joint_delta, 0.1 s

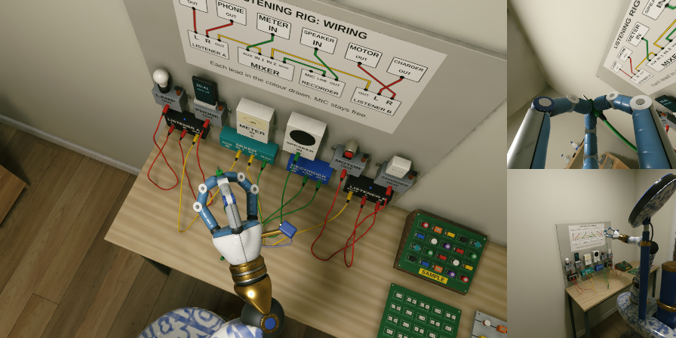R joints 29 -26 0 120 114 73 78, 418 49 626, 70 61 37, 28 24 -93, 6, tips 0 -8 130, 12 5 133, -11 5 133. Torso joints 461. Base. Camera 199 -93 1282, 35 13 -93, 38 -92 1

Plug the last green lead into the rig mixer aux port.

R471478445502469480509494t500500501i488499493m511497493
